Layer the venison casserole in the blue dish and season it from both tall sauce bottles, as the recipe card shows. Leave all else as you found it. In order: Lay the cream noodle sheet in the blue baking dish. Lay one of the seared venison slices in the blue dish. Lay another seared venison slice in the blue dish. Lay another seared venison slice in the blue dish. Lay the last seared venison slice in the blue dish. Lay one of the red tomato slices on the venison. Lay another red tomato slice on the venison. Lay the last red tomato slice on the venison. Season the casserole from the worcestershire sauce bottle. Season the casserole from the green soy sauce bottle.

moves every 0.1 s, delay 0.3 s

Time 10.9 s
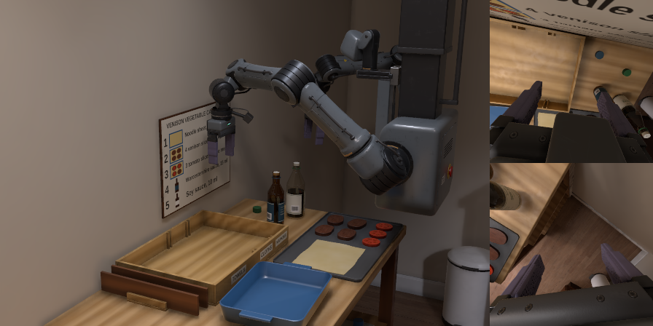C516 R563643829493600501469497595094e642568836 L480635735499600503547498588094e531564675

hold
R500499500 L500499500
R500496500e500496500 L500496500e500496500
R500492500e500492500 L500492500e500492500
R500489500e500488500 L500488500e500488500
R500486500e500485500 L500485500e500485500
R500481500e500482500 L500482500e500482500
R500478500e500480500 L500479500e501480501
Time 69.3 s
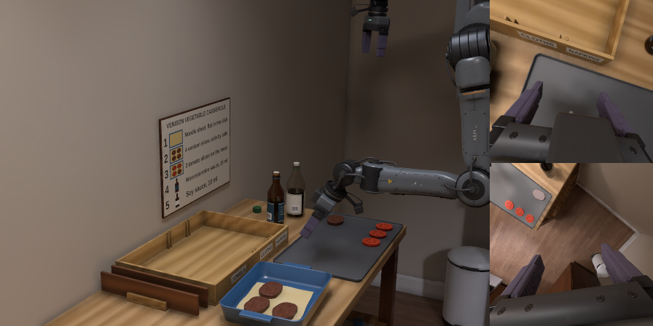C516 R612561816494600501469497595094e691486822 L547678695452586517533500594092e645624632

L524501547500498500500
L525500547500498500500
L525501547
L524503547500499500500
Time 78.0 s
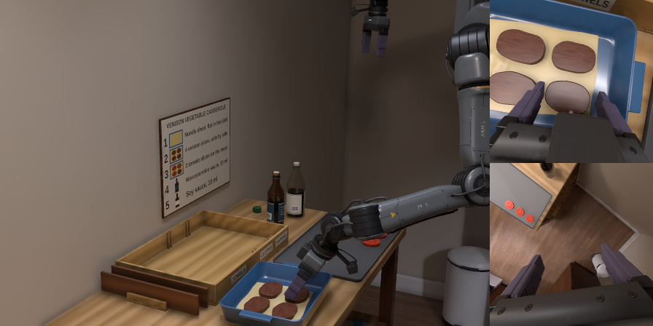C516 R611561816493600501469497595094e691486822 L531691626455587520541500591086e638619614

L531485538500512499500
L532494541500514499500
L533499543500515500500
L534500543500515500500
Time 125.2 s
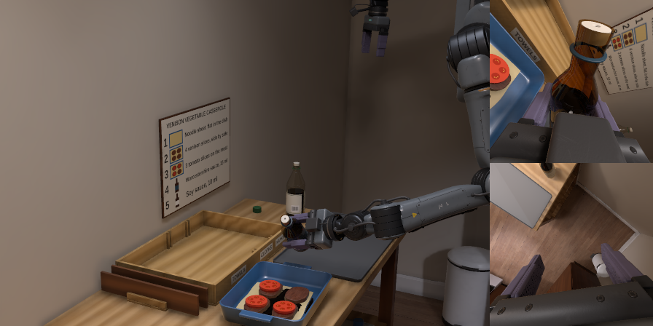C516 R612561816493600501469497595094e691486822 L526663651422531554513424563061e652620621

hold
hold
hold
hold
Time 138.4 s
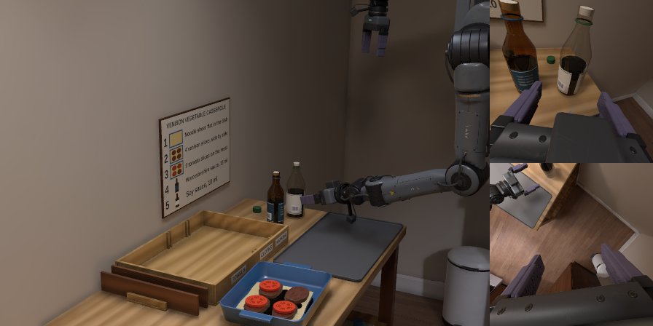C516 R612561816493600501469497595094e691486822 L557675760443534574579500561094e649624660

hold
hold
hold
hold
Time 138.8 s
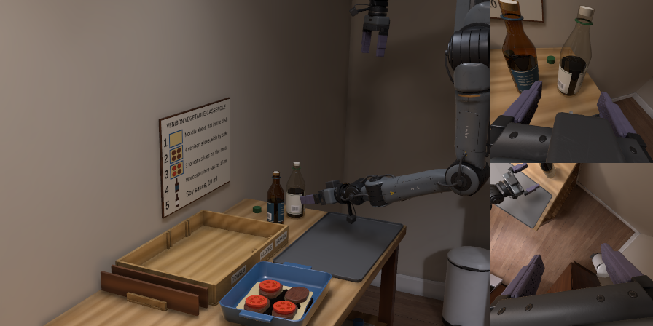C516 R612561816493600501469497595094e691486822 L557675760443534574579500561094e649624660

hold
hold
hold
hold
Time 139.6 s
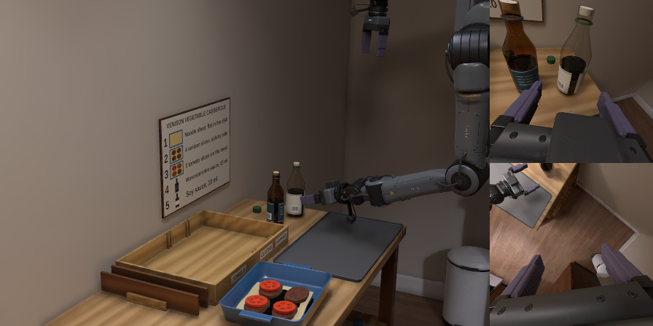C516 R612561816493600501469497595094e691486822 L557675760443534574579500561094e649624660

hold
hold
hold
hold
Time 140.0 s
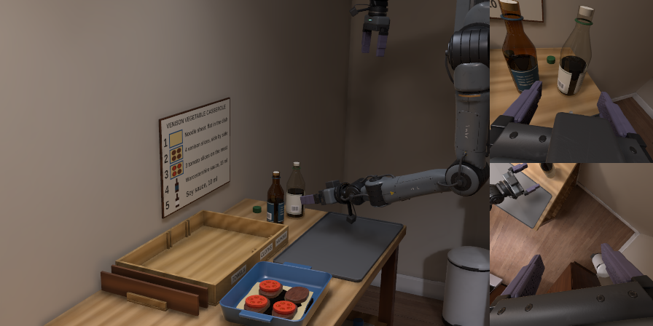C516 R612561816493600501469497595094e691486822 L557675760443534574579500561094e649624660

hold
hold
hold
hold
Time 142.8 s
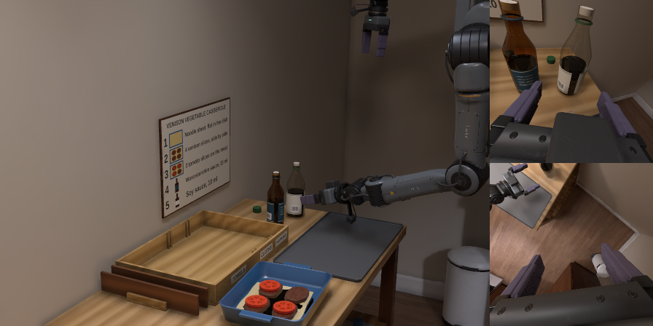C516 R612561816493600501469497595094e691486822 L557675760443534574579500561094e649624660

hold
hold
Le497501496
Le491502489
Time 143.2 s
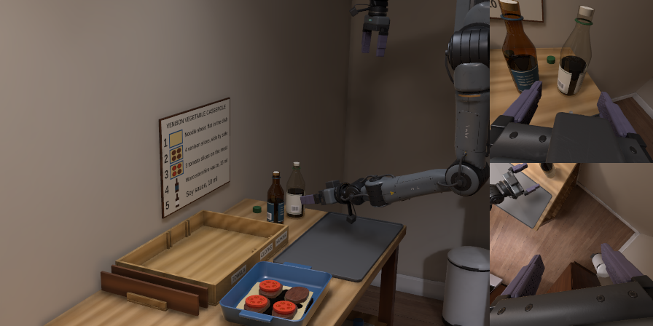C516 R612561816493600501469497595094e691486822 L557675760443534574579500561094e649624660

Le485503484
Le483502483
L499500501e483501487
L496501506e484501496
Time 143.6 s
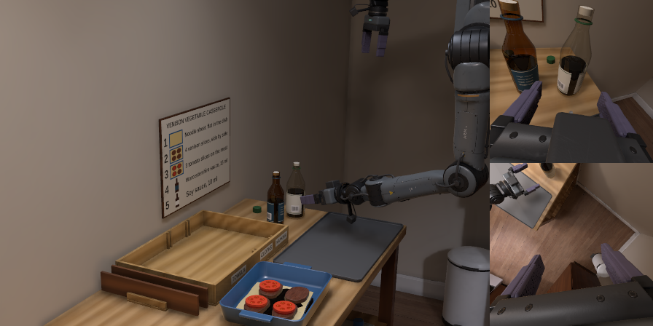C516 R612561816493600501469497595094e691486822 L557675760443534574579500561094e647625658

L491502512e484500507
L484503521e480498520
L479505527
L477506530
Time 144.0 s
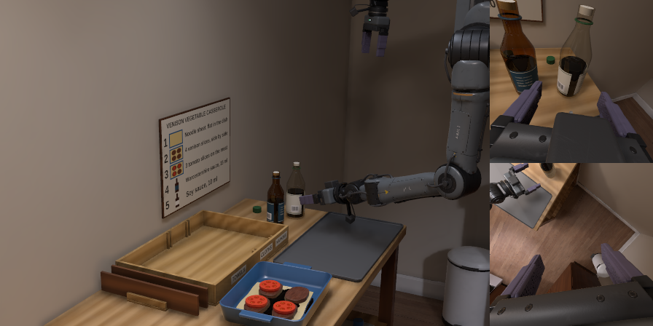C516 R612561816493600501469497595094e691486822 L555675762443534574579500561094e640625653

L478505527
L482504522
L487503517
L490502513
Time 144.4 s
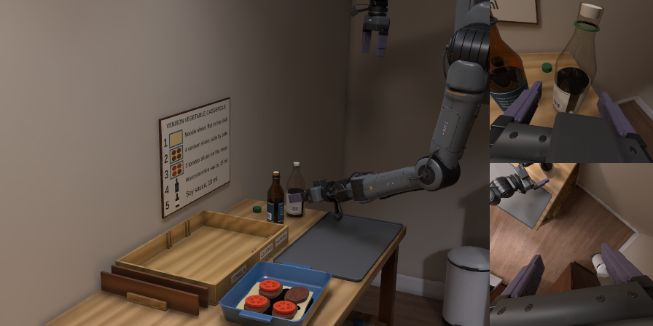C516 R611561816493600501469497595094e691486822 L546678773443534575579500561094e629623664

L493501510
L496500505
hold
hold
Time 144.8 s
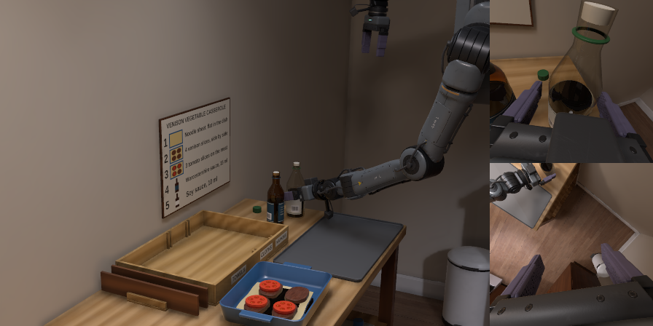C516 R612561816493600501469497595094e691486822 L541679781443534575579500561094e621619674

L500500500500500500460
L500500500500500500460
L500500500500500500460
hold
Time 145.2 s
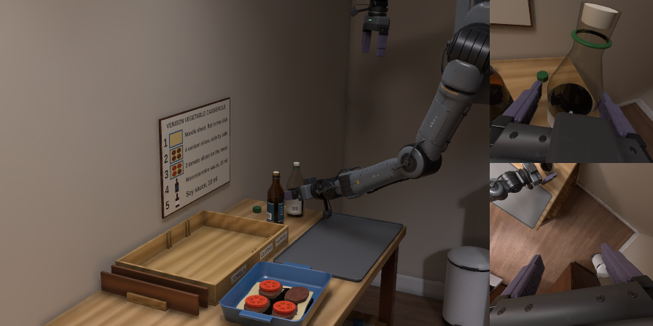C516 R612561816493600501469497595094e691486822 L540679781443534574579500561094e620618676

hold
L500500500500500500460
L500500500500500500490
L500500500500500500490
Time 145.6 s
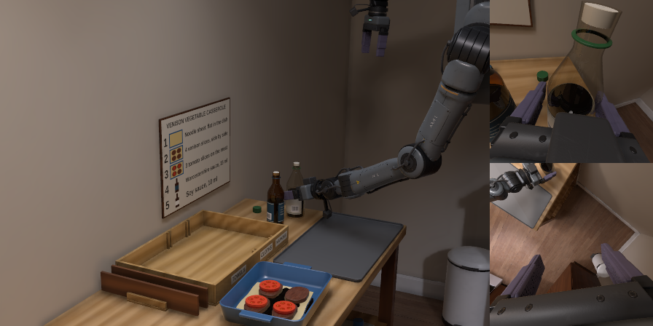C516 R612561816493600501469497595094e691486822 L540679781443534574579500561074e620618676

L500500500500500500490
hold
hold
hold
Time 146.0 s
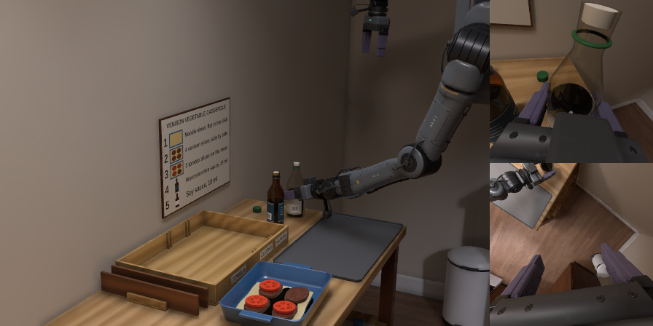C516 R612561816493600501469497595094e691486822 L540679781443534574579500561068e620618676

hold
hold
hold
hold
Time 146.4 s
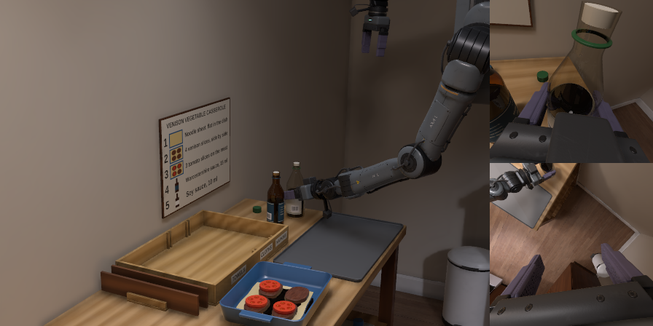C516 R612561816493600501469497595094e691486822 L540679781443534574579500561068e620618676

hold
hold
hold
hold
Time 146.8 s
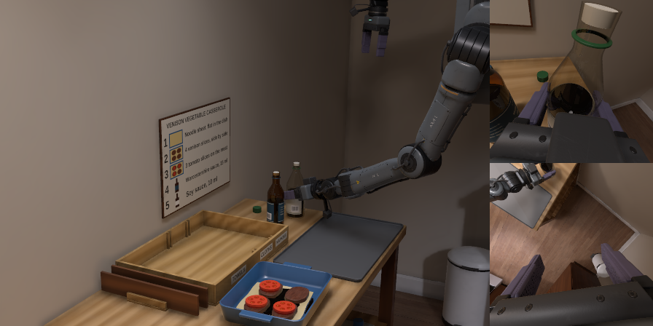C516 R612561816493600501469497595094e691486822 L540679781443534574579500561068e620618676

hold
hold
hold
L501494499
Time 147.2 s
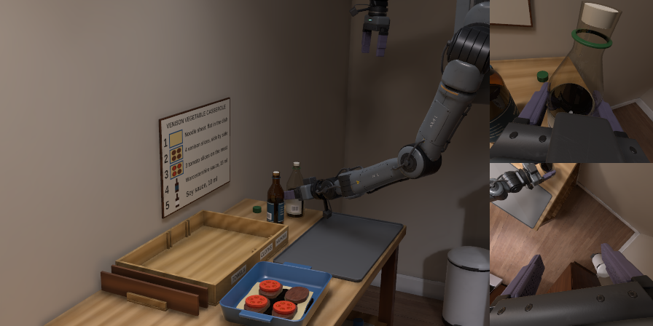C516 R612561816493600501469497595094e691486822 L540679781443534574579500561068e620618676

L502486498
L505473493501499500500
L509464486
L512462475502499499500
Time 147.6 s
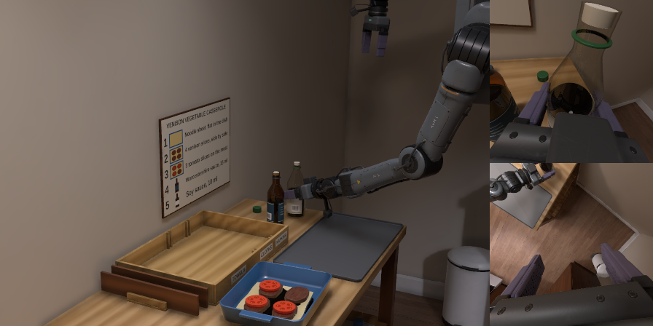C516 R612561816493600501469497595094e691486822 L541677781443535574579500561068e621619675

L509464467503498498500
L502476457505496497500
L495489451507494495500
L492496447508493494500
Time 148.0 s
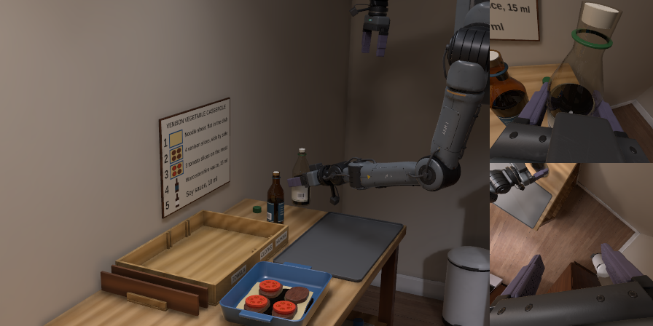C516 R612561816493600501469497595094e691486822 L545663773442535574578498562068e630623664

L491498447509493494500
L491499447509493494500
L491499446508493493500
L491499446508493493500
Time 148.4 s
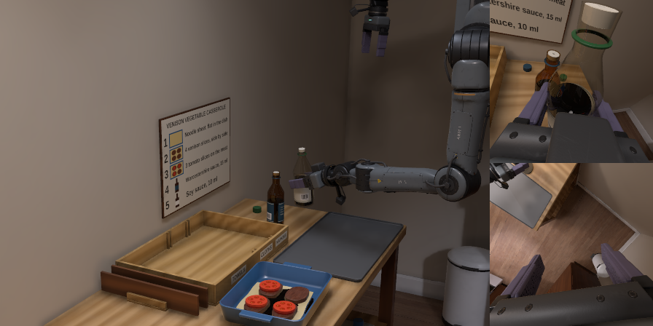C516 R612561816493600501469497595094e691486822 L543658751438532572571485568068e638626649

L491500447508493494500
L491500448507493494500
L491499447508493493500
L491499446508493493500
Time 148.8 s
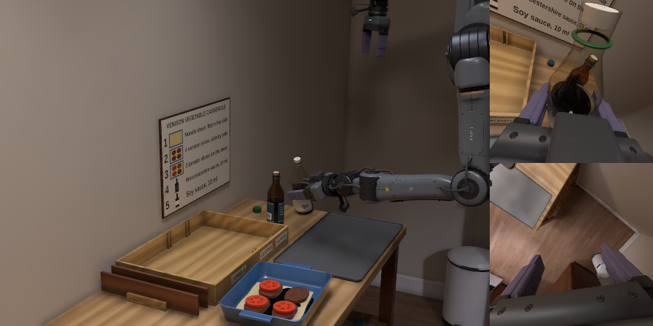C516 R612561816493600501469497595094e691486822 L539658727434530569562469572068e645625636

L491500446508493493500
L491500447508493493500
L491500447508492493500
L492502447508492493500
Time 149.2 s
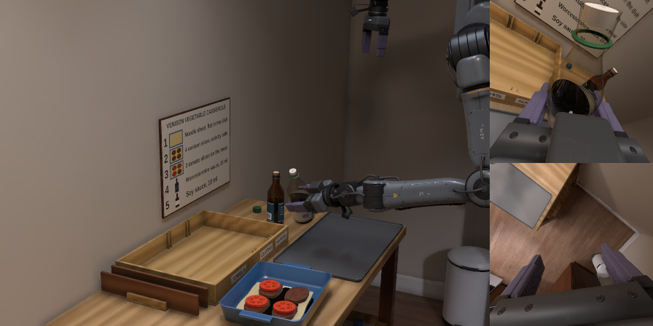C516 R612561816493600501469497595094e691486822 L535658704430530565550454574068e649622625

L492504446509492493500
L491506446509492492500
L491506448509491492500
L492507451509492492500
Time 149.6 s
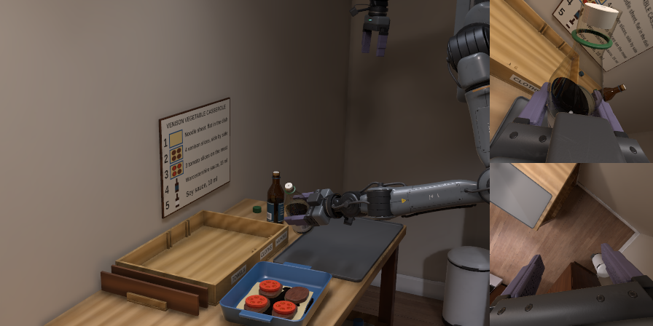C516 R612561816493600501469497595094e691486822 L532659680427530561535440572068e652619617

L493507457508493493500
L494504468506494495500
L497502481504496497500
L499501492
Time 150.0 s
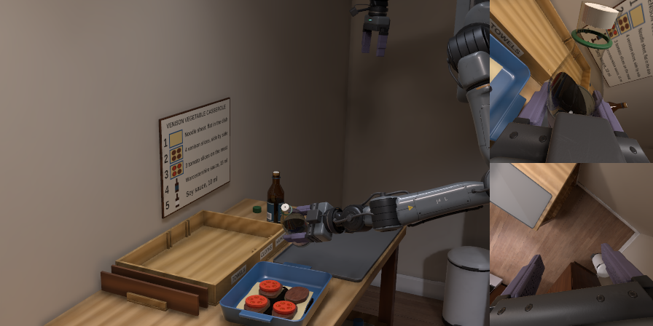C516 R612561816493600501469497595094e691486822 L528662658423532556519428566068e653616611

hold
hold
L500499500
hold
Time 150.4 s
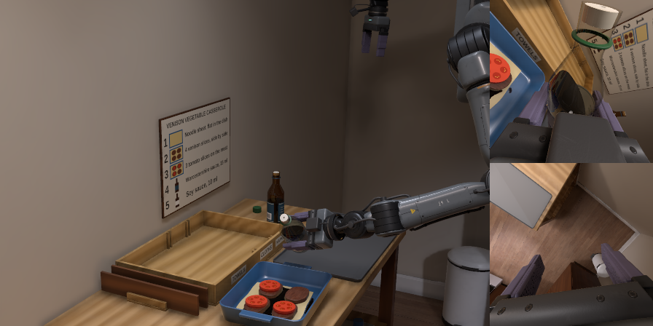C516 R612561816493600501469497595094e691486822 L527663651422532554513424564068e652615609

hold
L499502500505501498500
L499505501510501496500
L499507501513500494500
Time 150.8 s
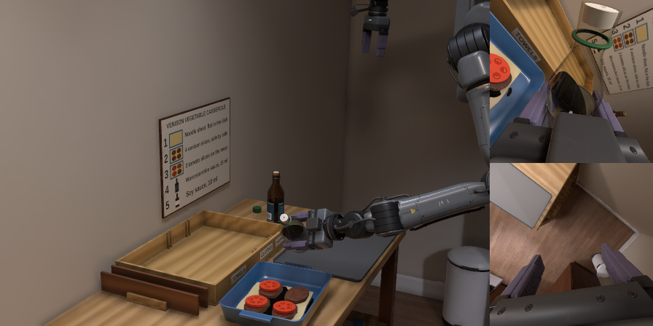C516 R612561816493600501469497595094e691486822 L527663651422532554513424564068e652615609

L501509501515500493500
L501509501516500493500
L500507501517500493500
L500506501517500493500
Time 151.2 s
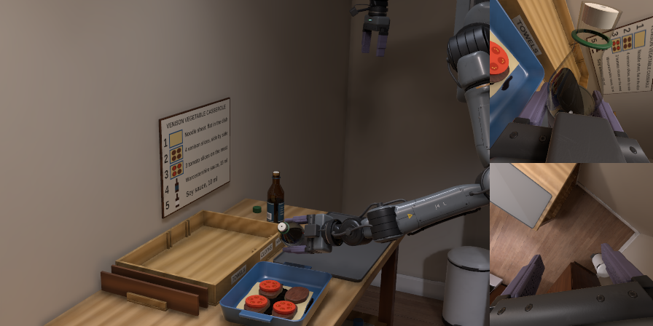C516 R612561816493600501469497595094e691486822 L527666651424529559507414551068e649616610

L500505501517500493500
L500503501517500493500
L500502501516500492500
L500501500516500492500
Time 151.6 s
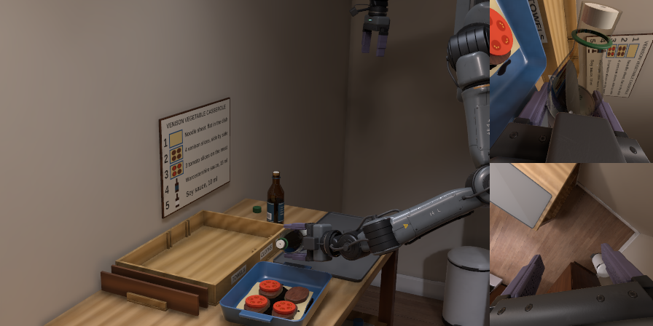C516 R612561816493600501469497595094e691486822 L527669651427521565497404528068e645617612

L500501500516500493500
L499501500514500495500
L499500500511500496500
L500499500508500496500
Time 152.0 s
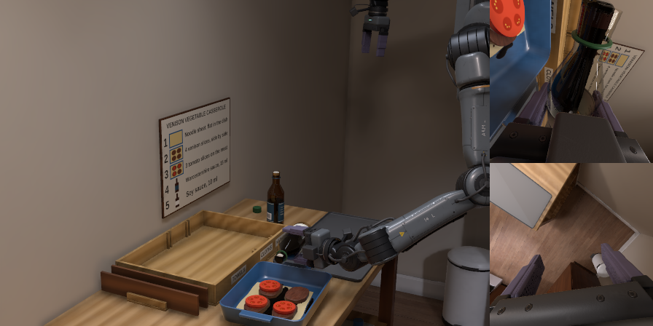C516 R612561816493600501469497595094e691486822 L527671652429512569486401503068e640618613

L500499500506500497500
hold
hold
hold
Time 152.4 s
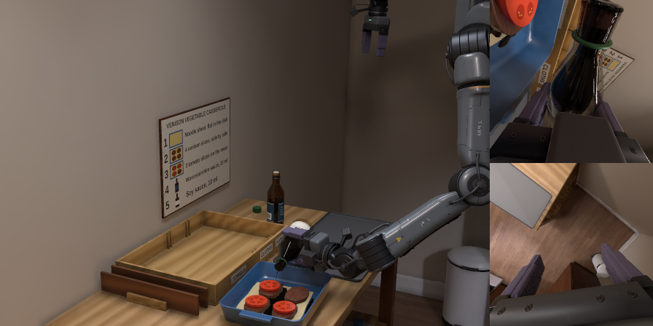C516 R612561816493600501469497595094e691486822 L527671652430506571479403488068e636619614

hold
hold
hold
hold
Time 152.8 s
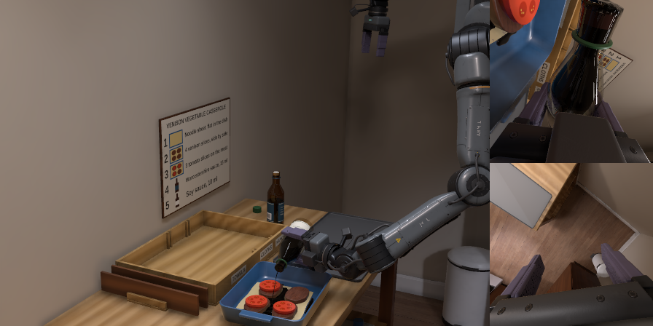C516 R612561816493600501469497595094e691486822 L527671652430505571479403486068e635619615

hold
hold
hold
hold
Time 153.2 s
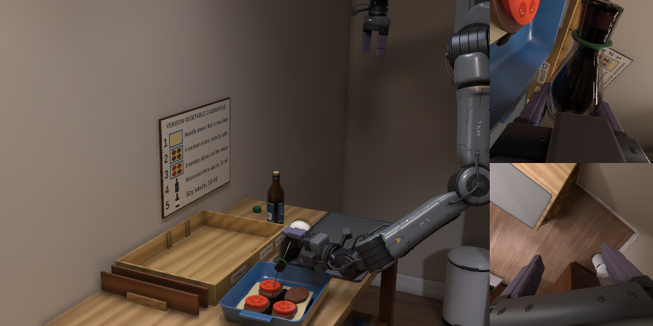C516 R612561816493600501469497595094e691486822 L527671652430505571479403486068e635619615

hold
hold
hold
hold
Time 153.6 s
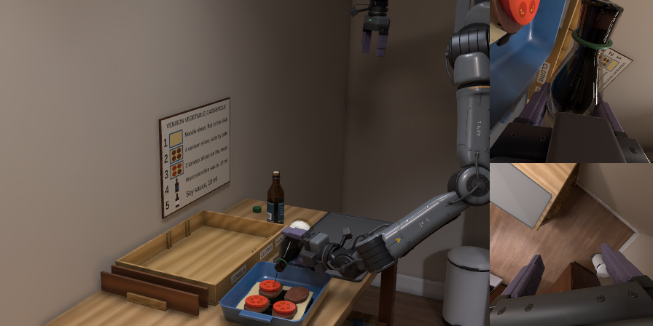C516 R612561816493600501469497595094e691486822 L527671652430505571479403486068e635619615

hold
hold
hold
hold
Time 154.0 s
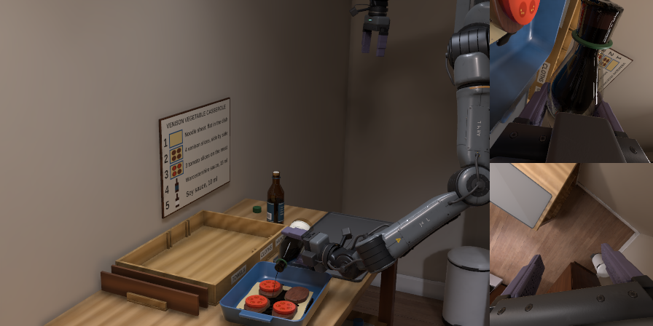C516 R612561816493600501469497595094e691486822 L527671652430505571479403486068e635619615

hold
hold
hold
hold
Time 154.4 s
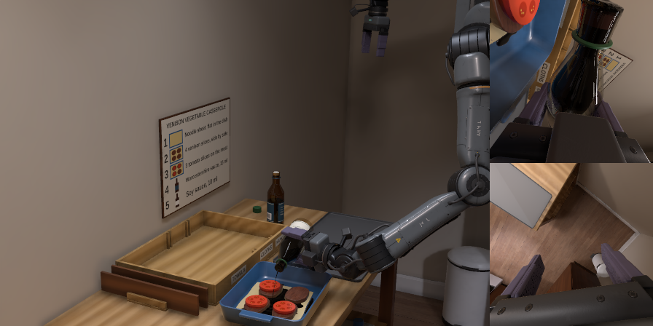C516 R612561816493600501469497595094e691486822 L527671652430505571479403486068e635619615

hold
hold
hold
L500500500496500502500
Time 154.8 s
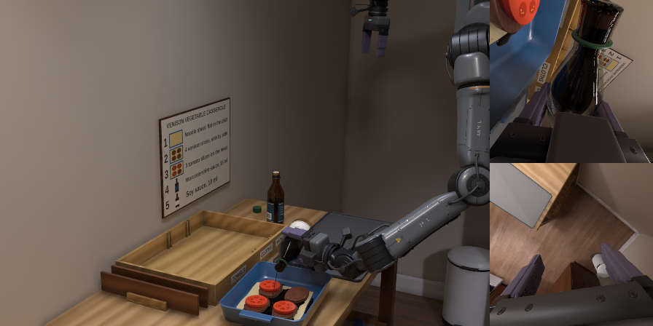C516 R612561816493600501469497595094e691486822 L527671652430505571479403486068e635619615

L500500500491500504500
L500499499487500506500
L500498499484500507500
L499497499483500507500
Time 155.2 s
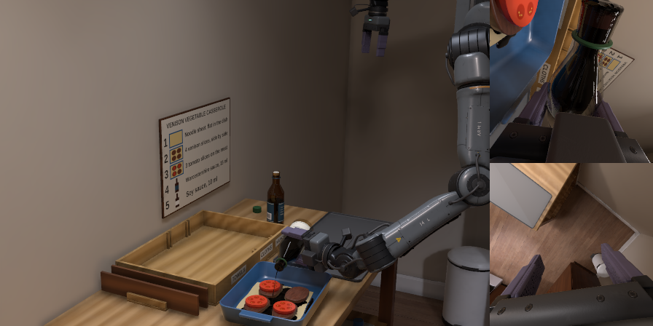C516 R612561816493600501469497595094e691486822 L527671652430507571481402491068e635619614

L499497499483500507500
L500496499484500508500
L500495499484500507500
L500494500484500507500
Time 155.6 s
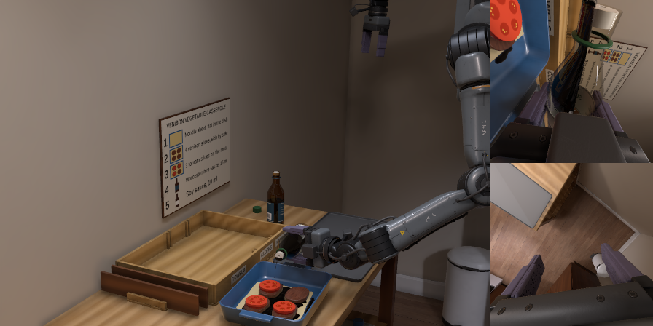C516 R612561816493600501469497595094e691486822 L527670652428517568491401515068e640618613

L499492499484500507500
L499491499484500507500
L499489498484500507500
L500489499485500507500
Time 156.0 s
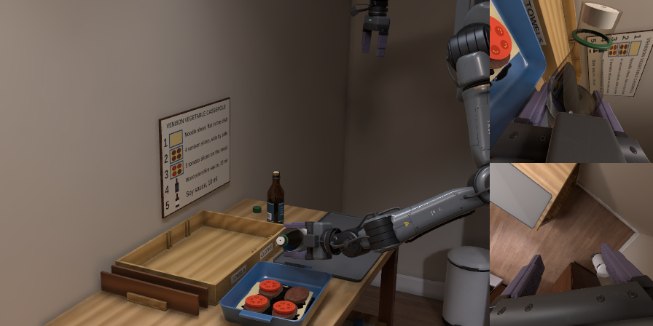C516 R612561816493600501469497595094e691486822 L527668651426525563502408539068e646617611

L500490499487500506500
L500494499493500504500
hold
hold
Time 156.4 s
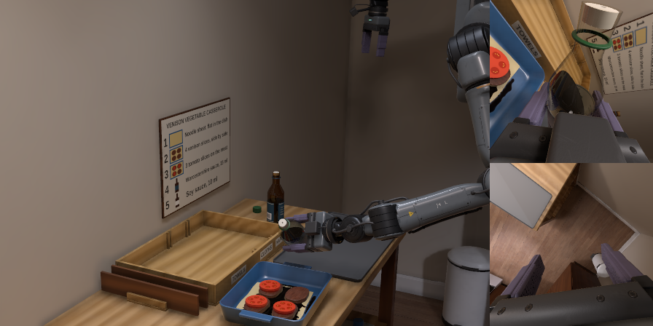C516 R612561816493600501469497595094e691486822 L527664651423531555511421560068e650616610

hold
L499499500500500500500
hold
L500498504499501500500
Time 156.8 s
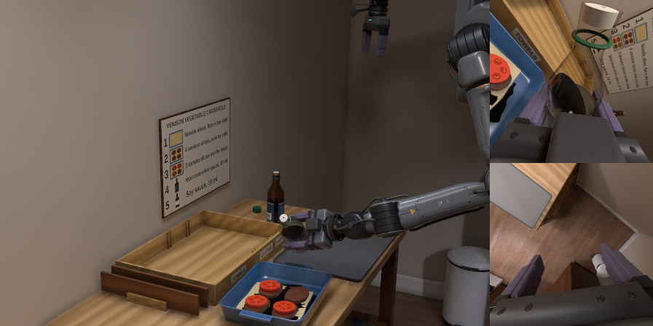C516 R612561816493600501469497595094e691486822 L527663650422532554513424563068e652615609

L502497510498502501500
L504496521496504503500
L506494535493506505500
L507492546491508506500
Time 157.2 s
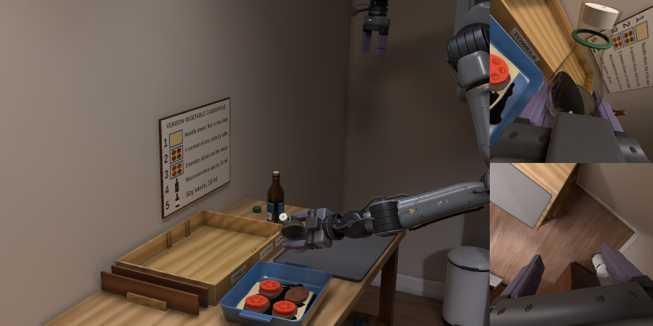C516 R612561816493600501469497595094e691486822 L527663652423532555514425564068e652615609

L508492551491509507500
L509492553490509507500
L510494555490509507500
L510495555491509507500
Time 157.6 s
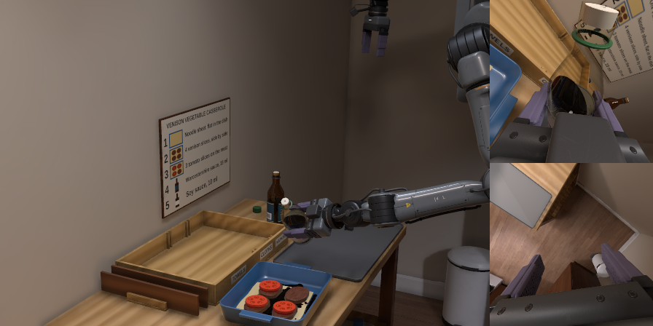C516 R612561816493600501469497595094e691486822 L529661668426533558526434571068e652617612

L510497555491509506500
L510498555491509506500
L509499555492508506500
L510500554492508506500
